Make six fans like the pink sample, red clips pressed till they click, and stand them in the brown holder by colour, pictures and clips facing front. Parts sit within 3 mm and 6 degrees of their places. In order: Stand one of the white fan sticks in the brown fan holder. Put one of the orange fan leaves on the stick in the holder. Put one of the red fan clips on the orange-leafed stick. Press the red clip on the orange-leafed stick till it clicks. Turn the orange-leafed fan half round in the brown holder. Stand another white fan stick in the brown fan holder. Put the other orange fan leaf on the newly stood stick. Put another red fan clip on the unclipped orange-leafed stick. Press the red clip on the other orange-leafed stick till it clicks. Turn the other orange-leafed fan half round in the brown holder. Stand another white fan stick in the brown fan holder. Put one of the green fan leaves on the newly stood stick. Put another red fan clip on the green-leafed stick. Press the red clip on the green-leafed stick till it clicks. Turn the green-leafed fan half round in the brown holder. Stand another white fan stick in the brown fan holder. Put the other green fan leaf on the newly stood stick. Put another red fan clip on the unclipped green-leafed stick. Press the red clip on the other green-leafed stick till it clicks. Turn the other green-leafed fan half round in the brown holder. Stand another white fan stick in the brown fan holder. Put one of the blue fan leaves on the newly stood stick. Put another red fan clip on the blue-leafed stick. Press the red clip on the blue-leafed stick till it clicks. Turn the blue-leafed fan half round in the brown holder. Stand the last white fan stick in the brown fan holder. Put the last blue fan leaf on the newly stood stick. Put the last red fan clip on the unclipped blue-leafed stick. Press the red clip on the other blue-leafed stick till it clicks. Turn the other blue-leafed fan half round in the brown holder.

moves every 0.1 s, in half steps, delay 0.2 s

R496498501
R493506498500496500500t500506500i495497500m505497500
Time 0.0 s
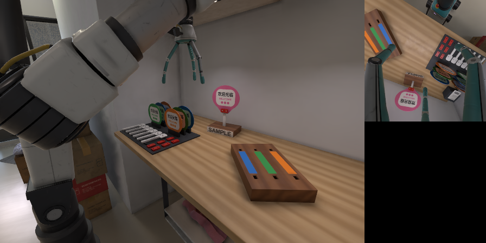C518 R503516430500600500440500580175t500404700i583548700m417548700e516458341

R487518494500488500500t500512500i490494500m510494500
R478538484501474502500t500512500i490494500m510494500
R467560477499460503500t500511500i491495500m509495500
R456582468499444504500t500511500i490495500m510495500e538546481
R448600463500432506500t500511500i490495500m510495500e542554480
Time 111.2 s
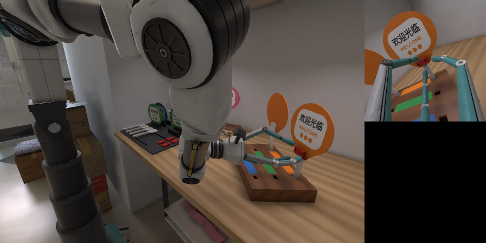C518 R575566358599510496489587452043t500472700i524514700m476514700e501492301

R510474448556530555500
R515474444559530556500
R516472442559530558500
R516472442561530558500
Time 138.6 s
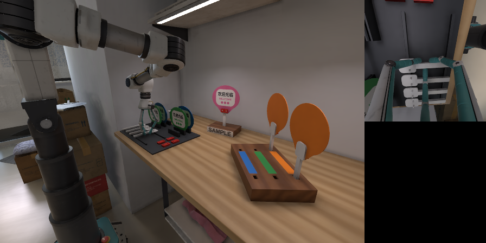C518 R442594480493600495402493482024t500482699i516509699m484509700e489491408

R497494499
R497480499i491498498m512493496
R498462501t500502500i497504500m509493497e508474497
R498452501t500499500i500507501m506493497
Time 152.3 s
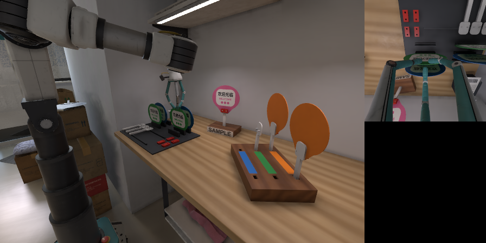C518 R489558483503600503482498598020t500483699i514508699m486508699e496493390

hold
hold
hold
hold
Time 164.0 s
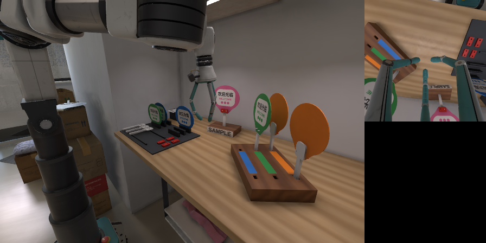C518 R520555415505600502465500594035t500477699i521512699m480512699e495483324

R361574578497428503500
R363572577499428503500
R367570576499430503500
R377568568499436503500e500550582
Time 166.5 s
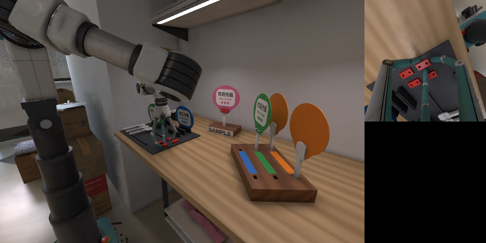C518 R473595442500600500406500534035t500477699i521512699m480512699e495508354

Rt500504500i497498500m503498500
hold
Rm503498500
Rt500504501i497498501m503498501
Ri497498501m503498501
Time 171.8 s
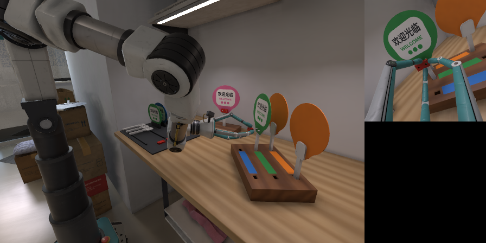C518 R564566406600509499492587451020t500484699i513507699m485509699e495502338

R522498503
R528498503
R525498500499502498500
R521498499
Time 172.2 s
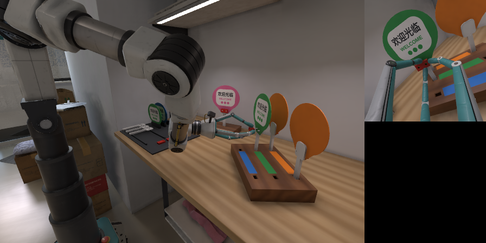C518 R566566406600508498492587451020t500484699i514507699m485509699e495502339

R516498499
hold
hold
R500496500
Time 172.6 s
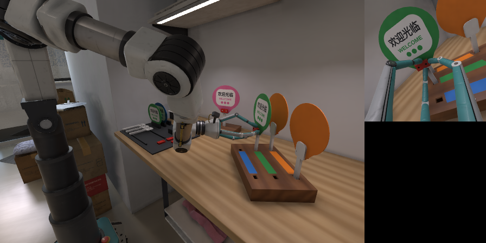C518 R570566406600507497492587451020t500484699i514507699m485509699e495502340

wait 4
Rt500507498i496498499m508492497
Rt500499500i500500501m500500501
Ri501500500m499500500
Rt500498500i501501500m499501500
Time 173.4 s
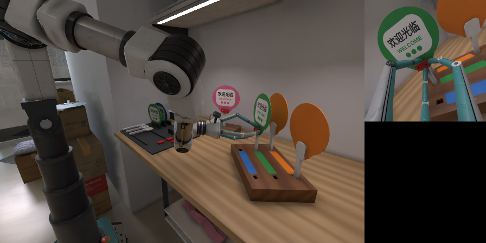C518 R571566406600507497492587451021t500484699i514508699m484509699e495502340

Rt500498500i502501499m499501499
Rt500498500i503501500m498501500
Rt500495500i505503500m495502500
Ri505503500m494502500
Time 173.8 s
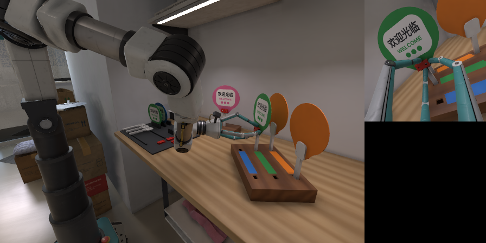C518 R571566406600507497492587451026t500481699i516509699m483511699e495502340

Rm494503500
Rt500499500
Rt500499500m501500500
hold
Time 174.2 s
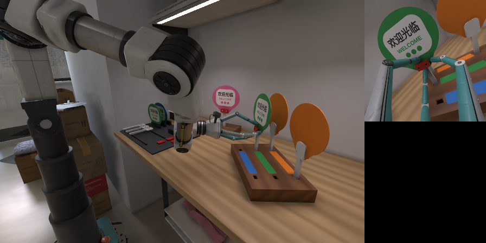C518 R571566406600507497492587451037t500476699i521512699m477513699e495502340

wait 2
R475496502
R454494501t500496500i503502500m497502500
R434490499506504506500
R429488490515508514500m498501500
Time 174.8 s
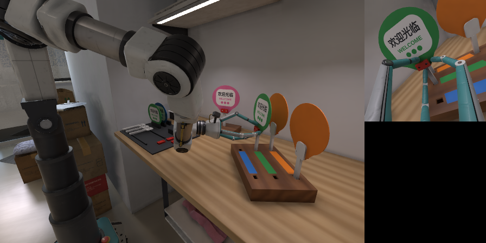C518 R569566406600508497492587451037t500475699i521512699m478513699e495502340

R448482477528516528500
R473478463543522541500e496456438
R499474452552528550500
R512474448556530555500
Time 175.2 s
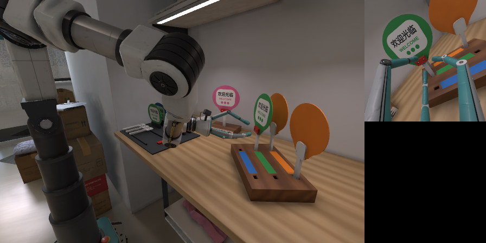C518 R560565404598517494482590460044t500472699i524514699m476514699e494502336

R515476444559530558500
R517474444559530558500
R516474442559530558500
R516474442559530558500
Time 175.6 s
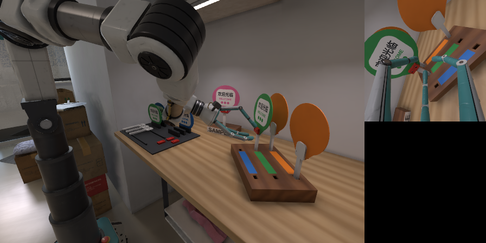C518 R561564395587548489451587492044t500472699i524514699m476514699e493492324

R518474441560530560500
R518476441560530560500
R522476438560530560500
R524478439559532558500
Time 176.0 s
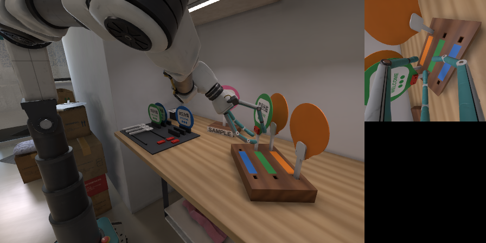C518 R563563386566575496428564527044t500472699i524514699m476514699e487482309

R528480438561532558500
R529484442561532558500
R534484449562530559500
R534484463562530559500
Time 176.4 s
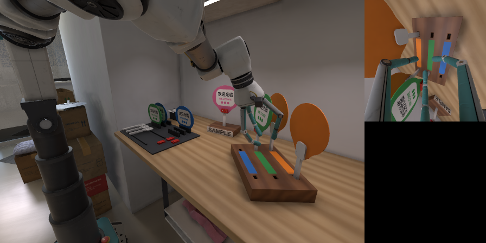C518 R566562377540591514421526556044t500472699i524514699m476514699e481474299

R537482484562530559500
R534480508559530558500
R530480539556528553500e552512569
R523486564549524545500e556518578
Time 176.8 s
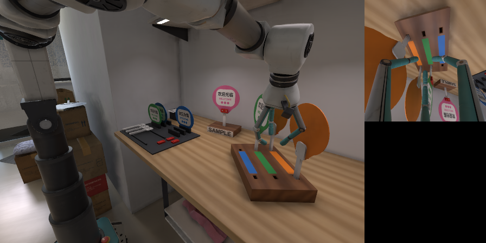C518 R570560373515591539431481570044t500472699i524514699m476514699e480473298

R514498588534516531500
R507512603518510517500
R501526609507504508500
R497530611
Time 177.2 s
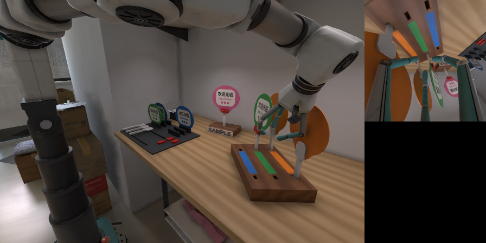C518 R574558384501580560448449568044t500472699i524514699m476514699e488475308

R496528596
R496522582
R495516561
R496510546
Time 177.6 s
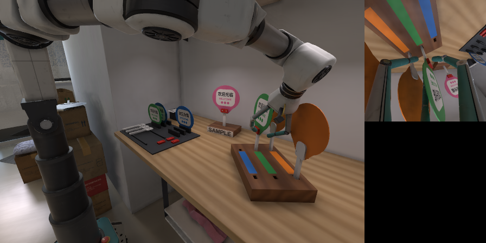C518 R574563400499579561450447568044t500472699i524514699m476514699e493478318

R497506528
hold
hold
hold
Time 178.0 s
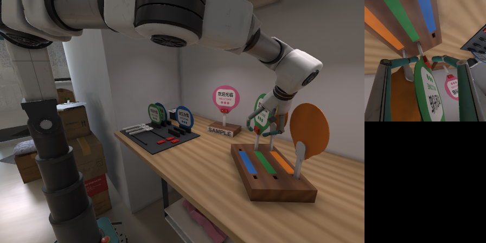C518 R574565407499579561450447568044t500472699i524514699m476514699e495480323

hold
Rt500504500i496498500m504498500
hold
Rt500504500m504498500
Rt500504500i497498500m504498500
Rt500504500i497498500m504498500
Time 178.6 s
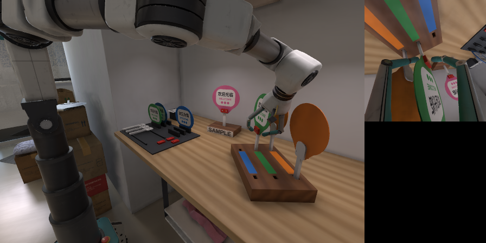C518 R574566408500579561450447568037t500475699i521512699m478513699e495480323

Rt500504500i497498500m504498500
Rt500504500i497498500m504497500
Rt500504500i497498500m504497500
Rt500504500i497498500m504498500
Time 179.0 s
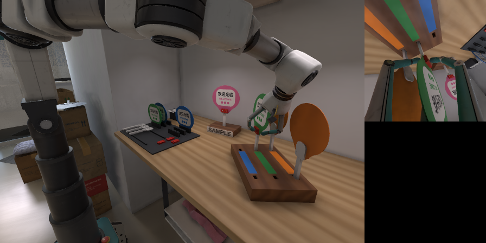C518 R574566408500579561450447568028t500479699i518510699m483510699e495480323

Rt500504500i501501500m504498500
Rt500504500i501501500m505498500
Rt500504500m505498500
Rt500504500m505498500
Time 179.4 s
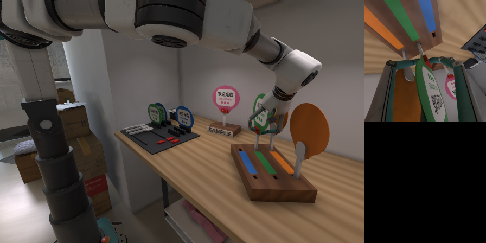C518 R574565408500579561450447568021t500485699i517509699m486508700e495480323

Rt500504500m505498500
Rt500504500m506497499
Rt500504500i499500500m506497499
Rt500505500i499500500m506497499
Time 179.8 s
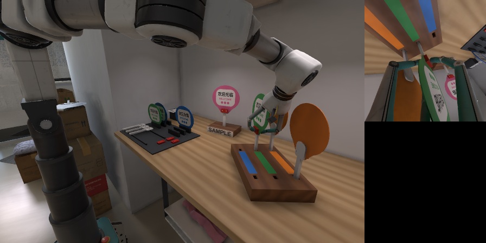C518 R574565408500579561450447568016t500489699i519511700m490505700e495480323

Rt500506498i490494497m509496497
Rt500521490i469482486m527486485
Rt500534481i452472473m543476471
Rt500538478i448470468m548473464
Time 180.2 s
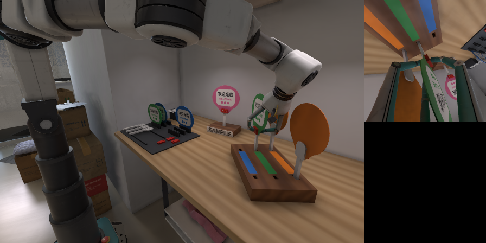C518 R574565408500579561450447568011t500493700i519511700m494502700e495480323

Rm548473465
Ri450469470
hold
hold
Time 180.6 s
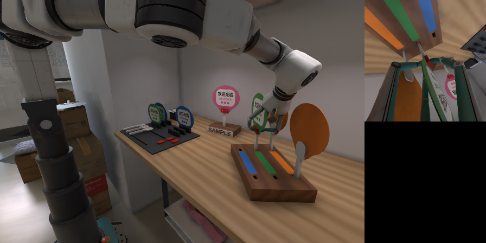C518 R574566408500579561450447568005t500497697i516511698m496502698e495480323

R494496500500502500500t500519491i473483488m526485485
R494496500500504500500t500501500i500500501m500500501
R494496500500506500500t500499500i501500500m499500500
R492496501500506500500t500499500i501501500m499501500
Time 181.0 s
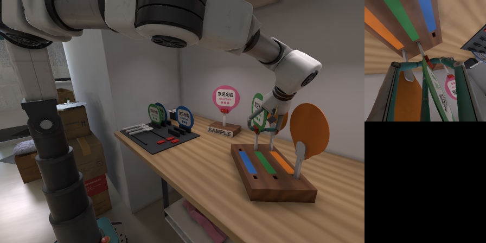C518 R574566408500579561450447568006t500497697i516511699m496502699e495480323

R494496500500506500500t500499499i500500499m499501499
R494496500500506500500t500498499i501501499m499501499
R494496500500506500500t500487501i507504500m490506500
R492494501497504499500t500482502i510504500m488507500
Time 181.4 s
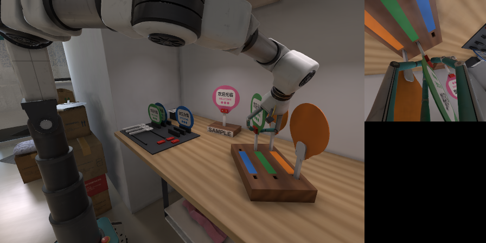C518 R574565408502579561452447570012t500494697i519513699m493504699e494480321

R494480502489502499500t500486503i506502501m489506501
R496462506477500501500t500495501i501499500
R495440510463500502500i497498500e518468534
R496422514448500502500t500502500i498499500m502499500e525456555
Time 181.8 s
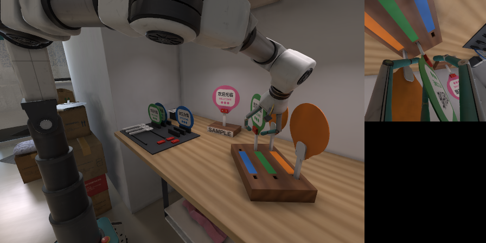C518 R574565408503580559454449572038t500477699i528516699m482511699e494479320

R495410516440502503500t500504500i494497500m505498500e532450576
R499406515435502502500i490494500
R499408515437502502500t500504500i490494500m504498500
R498414513441500501500t500504500i496498500m503498500
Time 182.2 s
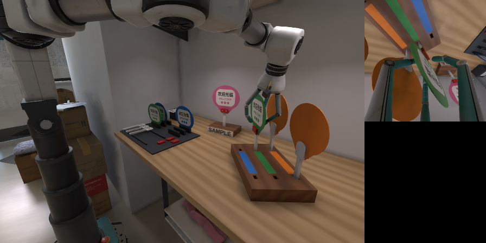C518 R573554408501593537454468583031t500480699i523513699m484509700e497473326

R497430511452500501500t500504500i496498500
R496446508463500502500i496498499m504497499
R497468503477500501500t500508498i487492496m512493496
R496482501t500503500i498498500m502499500
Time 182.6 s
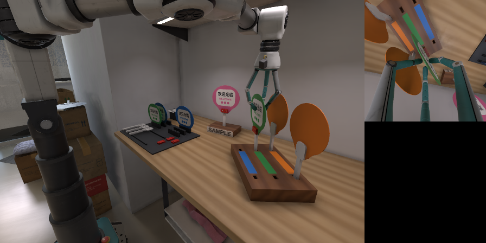C518 R574543408501600508455493589018t500485699i515509699m488507699e501466341

Rt500503501i499499501m502499501
Rt500501501i504503502m496503502
Rt500504501
Rt500505500
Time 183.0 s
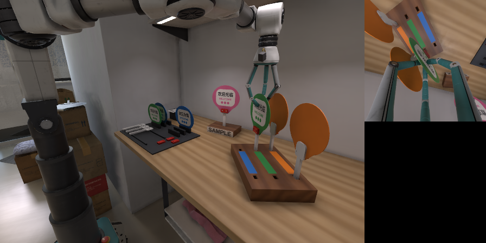C518 R574540408500600501455500589008t500489699i510505699m492505699e502464347

Rt500505500
Rt500502499i498498499m503498499
Rt500508496i488493495m512493495
Rt500502500i499499500m501499500
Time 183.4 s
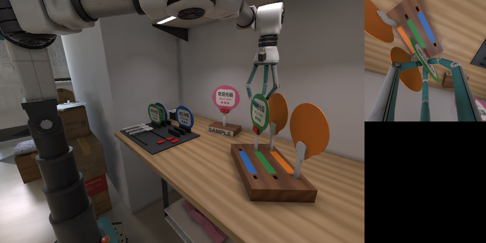C518 R574540408500600500455500589007t500495699i512507699m490506699e502464348

Ri503502501m502499501
Rt500497501
Rm504497500
Rm505497500
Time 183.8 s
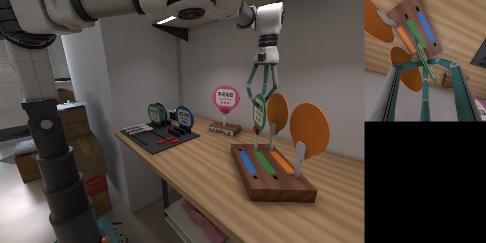C518 R574540408500600501455500589004t500496699i511506699m493505700e502464348

Rt500509497i491495497m509495496
Rt500517494i483490493m517491491
Rt500503501i498499501m502498500
Rt500503499i497498499m508494497
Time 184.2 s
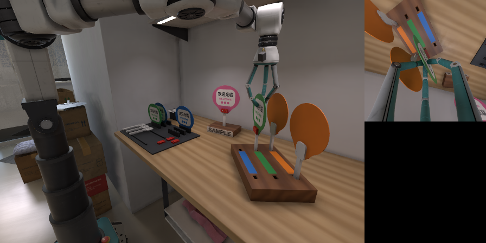C518 R574540408500600501455500589000t500496699i509505698m496503700e502464348

Rt500510495i488492494m516489492
Rt500518491i478487489m525484486
Ri479488490
hold
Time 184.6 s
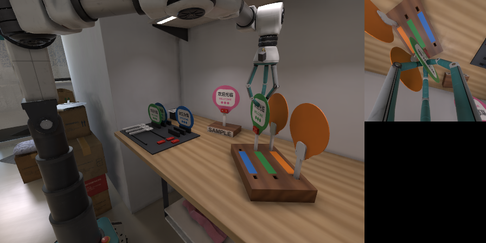C518 R574540408500600501455500589000t500496699i508504698m497503700e502464348

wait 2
R496476499
R496456499
R496436499
R494432500500504500500e499472509
R494446500500514500500
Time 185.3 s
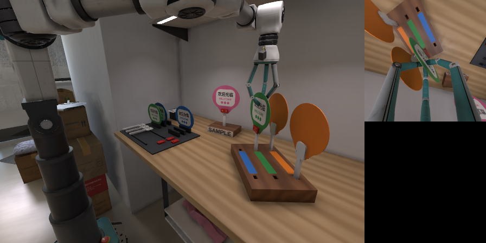C518 R574538408500600501455500589000t500497698i507504698m497503699e502464347

R492464501498530501500
R487482500498554501500
R481490500500578500500m524484487
R473494501500602500500
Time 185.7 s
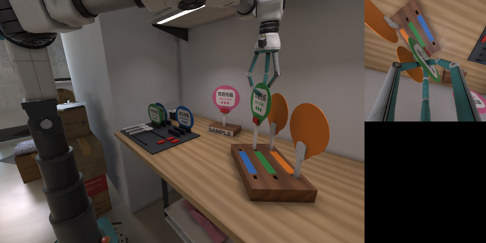C518 R573529408500600501460500592000t500497698i507504698m497504699e502460348

R462496500500616500500e493498473
R456496500500624500500e495496472
R452496501500628500500e494498470
R456496502501630502500e494498475
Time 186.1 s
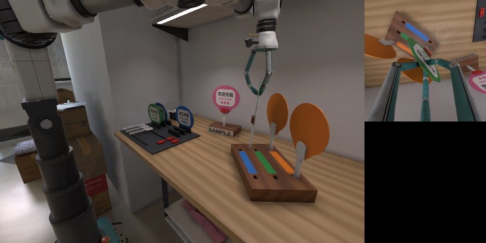C518 R570529408500600500507500600000t500497698i507504698m497504699e502460345

R462498500501630502500e496500480
R475498502501630502500e496502489
R487498500501630502500e499500498
R504496499500630500500e503502509
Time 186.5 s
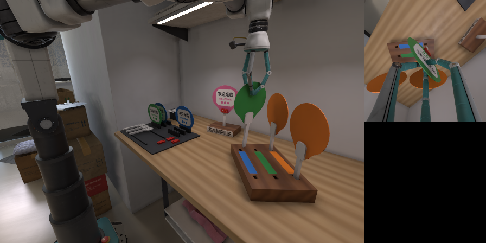C518 R564528408500600500569500572000t500497698i507504698m497504699e501459340

R518496498500630500500
R529496499500630500500e505496528
R536498501500630500500
R536496501500628500500
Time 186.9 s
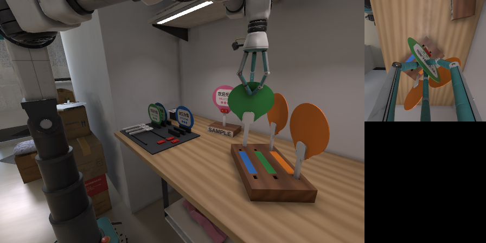C518 R564529408500600500599500510000t500497698i507504698m497504699e501458340

R532496500499624498500
R523496499499610498500
R515496499499594498500e503498520
R508496499501570497500
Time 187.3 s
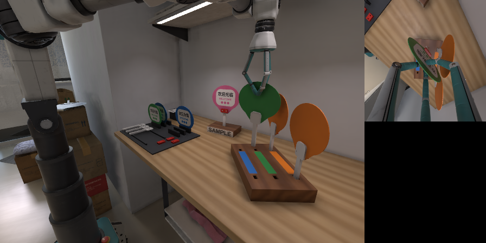C518 R570529408499600500583501444000t500497698i507504698m497504699e502458345

R503496501501550497500
hold
R498496501500514500500
hold
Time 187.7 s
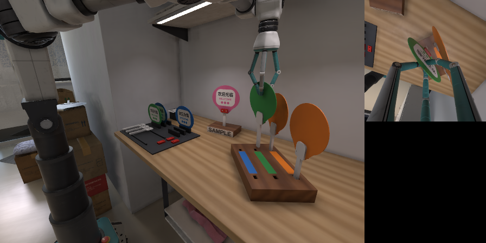C518 R573529408500600500551500414000t500497698i507504698m497504699e502457347

R496496501
hold
hold
hold
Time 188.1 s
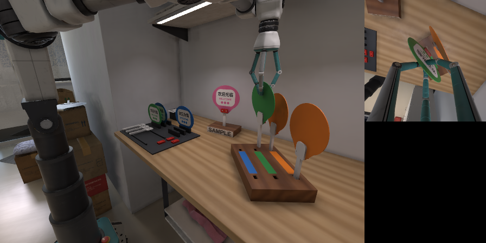C518 R573529408500600500545500411000t500497698i507504698m497504699e502457348

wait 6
R494496500
hold
hold
hold
R497496503499508503500
R497496505496516508500
R498496507495522510500
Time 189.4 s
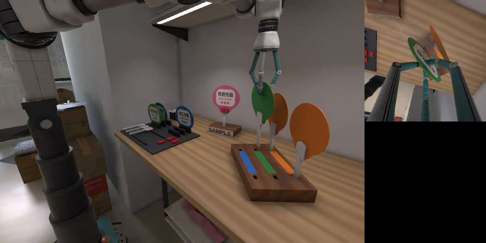C518 R573529408500600500545500411000t500497698i507504698m497504699e502457347

R500498506495522510500
R497496505496516506500
R496496501
hold
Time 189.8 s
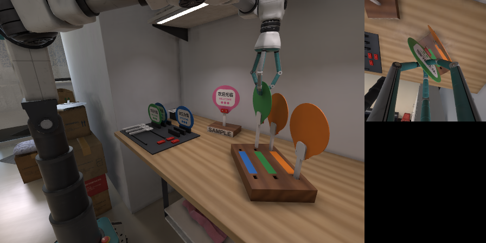C518 R573529409495600498535500406000t500497698i507504698m497504699e502457352

hold
hold
hold
hold
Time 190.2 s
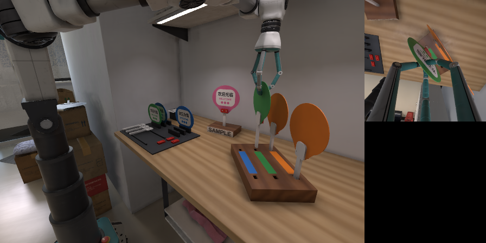C518 R573529409494600497533499406000t500497698i507504698m497504699e503457354

R496504499
R497514499498500501500
R497522499
R498528501
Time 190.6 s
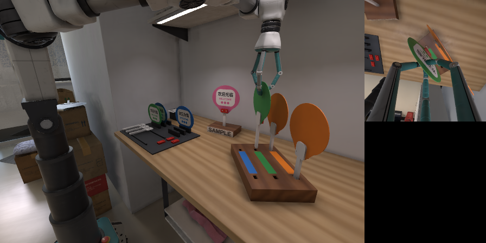C518 R573529409494600497533499406000t500497698i507504698m497504699e503457354

R496534501
R496540499
R496540499
R496536499
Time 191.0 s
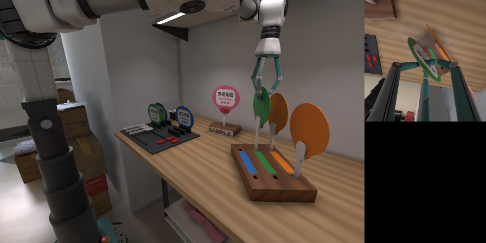C518 R573534409494600497533499406000t500497698i507504698m497504699e503459355

R496522499
R496510499
hold
hold
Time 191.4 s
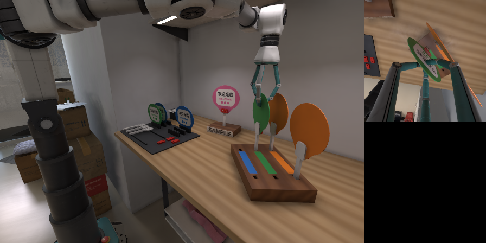C518 R573540409494600497533499406000t500497698i507504698m497504699e503462355

hold
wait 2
R496496499500494500500t500514494i482490492m521486489
R496496501500486500500t500503498i492496497m508493495
R496496501500482500500t500491501i503502501m494502499e500496513
